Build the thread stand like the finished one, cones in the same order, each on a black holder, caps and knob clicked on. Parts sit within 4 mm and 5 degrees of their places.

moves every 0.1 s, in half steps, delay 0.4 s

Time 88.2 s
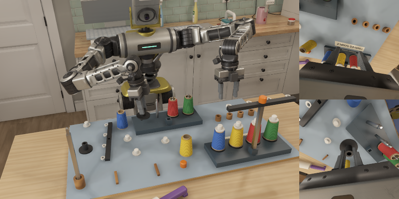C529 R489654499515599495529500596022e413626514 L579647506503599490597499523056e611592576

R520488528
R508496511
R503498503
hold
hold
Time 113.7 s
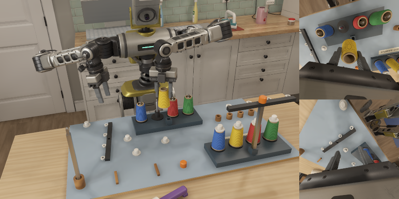C529 R445646512515599496529500596056e374613543 L509644513500600499597500477045e574583544

L496512504
hold
L500500500
hold
hold
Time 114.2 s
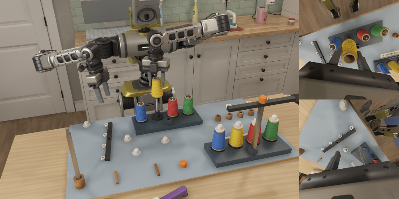C529 R445646512515599496529500596056e374613543 L503640526500600500596500471045e572579545

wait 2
L499518499
L497538497
L499558499
L500572500
L500574500e494530486
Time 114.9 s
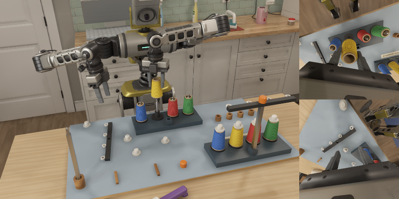C529 R445646512515599496529500596056e374613543 L503641526500600500596500471045e572579545

L500566500e494524489
L500556500
L500550500
L500538500
L500524500
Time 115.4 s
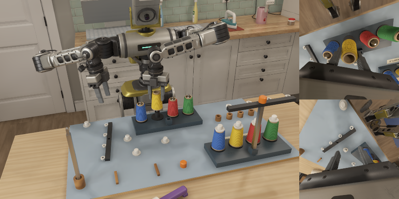C529 R445646512515599496529500596056e374613543 L503659526500600500596500471045e571586541

L500512500
L500504500
hold
hold
L500502500500500500511
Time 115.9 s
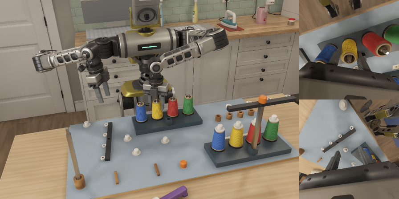C529 R445646512515599496529500596056e374613543 L502669526500600500596500471046e570592539

hold
hold
hold
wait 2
L500476500
L501452499
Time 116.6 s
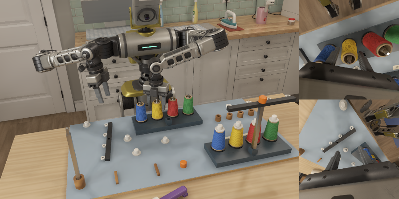C529 R445646512515599496529500596056e374613544 L502670526500600500596500471056e570593539

L501438499
L503436492500498500500
L506462472500494500500
L510500448500490500500
L516534428500486500500e492524489
L517550415500484500500e484532484
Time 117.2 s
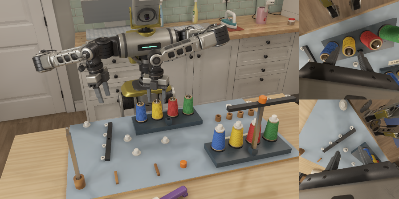C529 R445646512515599496529500596056e374613543 L503659526500600500596500471056e571589541

L519558411500482500500e483540483
L519558411500482500500
L517554415500484500500
L516548425497486500500
L511536446497490500500
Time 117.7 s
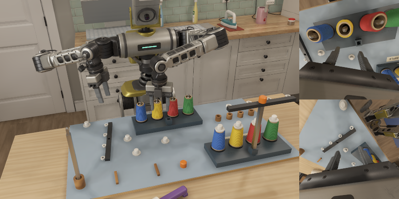C529 R445646512515599496529500596056e374613543 L506664508500600500599500483056e570591539

L506522466500494500500
L503510483
L501504496497498500500
L500500500
L500498500500500500500
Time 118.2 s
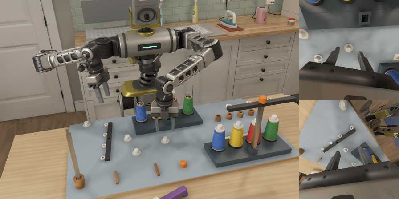C529 R445646512515599496529500596056e374613543 L511676489500600501600500496056e564603535

hold
hold
hold
L497516500500500500484
L497530500
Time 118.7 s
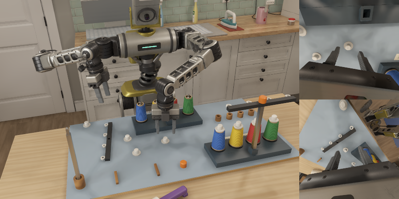C529 R445646512515599496529500596056e374613543 L511677488500600500600500497056e563604535

L497538500
L499540499
L500532500
L499522501
L500510500
hold
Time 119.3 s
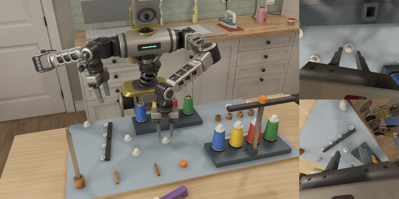C529 R445646512515599496529500596056e374613543 L510682488500600500600500497040e561607534

L500500500
hold
L500500500500500500460
hold
hold
hold
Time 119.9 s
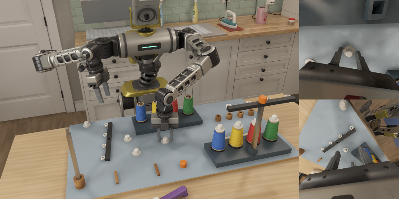C529 R445646512515599496529500596056e374613543 L510687488500600500600500497040e561610534

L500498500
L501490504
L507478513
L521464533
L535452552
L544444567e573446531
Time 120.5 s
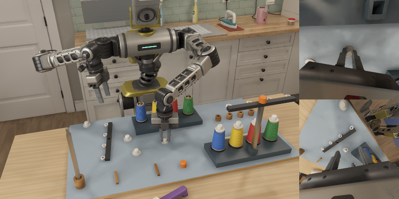C529 R445646512515599496529500596056e374613543 L510687488500600500600500497019e561610534

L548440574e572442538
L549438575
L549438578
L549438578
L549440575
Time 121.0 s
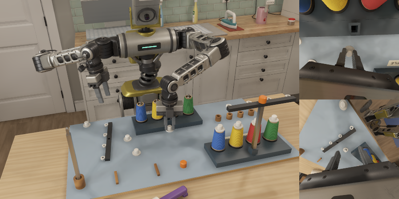C529 R445646512515599496529500596056e374613544 L517677498500600499600500497020e573601538

L545442571
L541448564
L530462547
L518478527
L508490511
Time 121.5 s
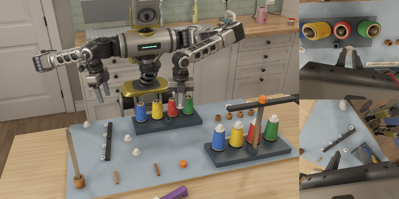C529 R445646512515599496529500596056e374613544 L530660519500600499600500497019e592589553

hold
hold
L500500500
hold
hold
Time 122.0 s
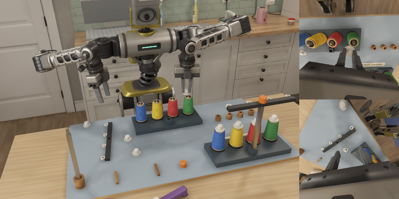C529 R445646512515599496529500596056e374613543 L537651530500600500600500497019e600585563

hold
L510504513e510496513
L517508525
L516514524
L510520516
L506524508
L503526503
L500524500
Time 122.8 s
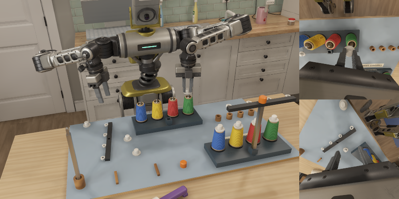C529 R445646512515599496529500596056e374612544 L539651533500600500600500497019e602585565

L500518500
L500510500
hold
hold
L501518501
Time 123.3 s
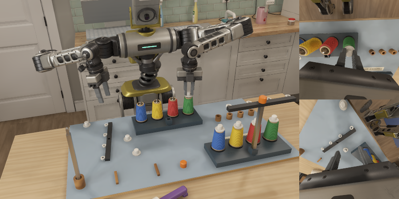C529 R445646512515599496529500596056e374612544 L541658535500600500600500497019e604588566

L501526501
L501532501
L503538503
hold
hold
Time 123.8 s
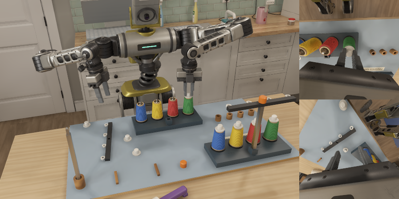C529 R445646512515599496529500596056e374612544 L540658535500600500600500497019e604589566

L503528503
L503518503
L503510503
L503504503
Le499494501
hold
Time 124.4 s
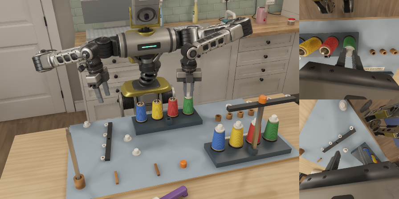C529 R445646512515599496529500596056e374612544 L540658535500600499600500497019e604589565

hold
hold
L501502504
L501500504
hold
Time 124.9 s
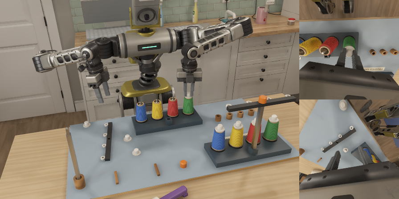C529 R445646512515599496529500596056e374613543 L541658535500600499600500497019e604588566

hold
L500500503501500499515
hold
hold
hold
hold
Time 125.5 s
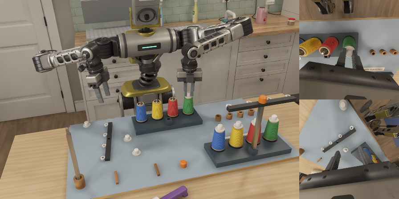C529 R445646512515599496529500596056e374613543 L541658535500600500600500497020e604588566

hold
R510516490500500500484 L503482500
R524534479 L508464500
R541554468 L533458504497500500500
R551568458e535522453 L562462509494500500500
R557574455 L583472513493500501500
R557574455 L590484514492500500500
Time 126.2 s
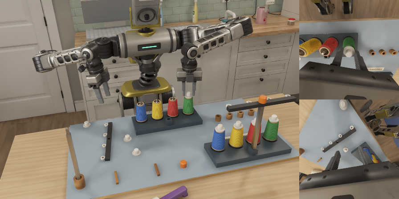C529 R446647511515599496529500596048e375613543 L541657535500600500600500497034e604587567

R552570456 L586490513492500500500
R545562461 L576492511492500500500
R533544473 L555494510
R520526483 L533498504
R509512492499502501500 L514498500499500499500
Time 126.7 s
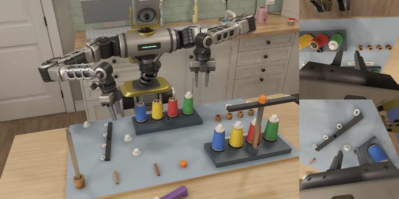C529 R460665500515599496529499596040e385620530 L558648538500600494600500497034e615591586

R503504497
R500500500500500500500
hold
hold
R501514499
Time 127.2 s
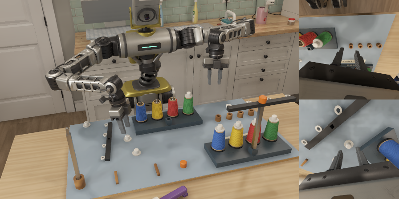C529 R468676494515599496529500596040e393626524 L571647540500600490600500497034e619598599

R503530500
R503540500
R504540499
R504532499
R503522500
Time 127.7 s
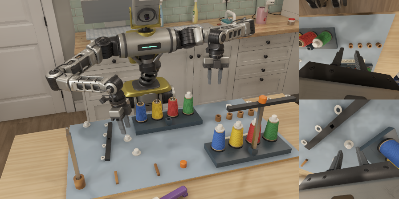C529 R468677493514599496529500596040e394626524 L571646540500599490600500497034e619598599

R500510500
R500504500
hold
hold
R500500500500500500460
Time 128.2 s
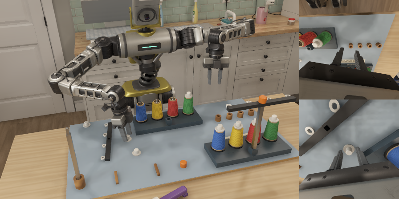C529 R469686493515599496529500596040e395630525 L571646540500599490600500497034e619598599

hold
hold
hold
R500496500
R500476500
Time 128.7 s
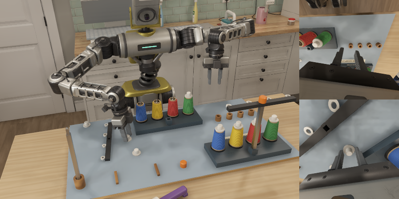C529 R469687493515599496529500596021e395630525 L571646540500599490600500497034e619598599

R501450501
R506424506e501466490
R516406513
R537412531
R558428547
